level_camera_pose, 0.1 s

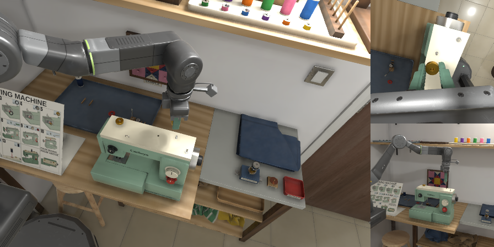R 36 547 457, 1 100 2, 10 2 -99, 25. Base. Camera 892, 9 77 63, 99 -12 0
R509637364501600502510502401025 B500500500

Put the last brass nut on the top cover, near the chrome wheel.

R511640361500600500516500401017
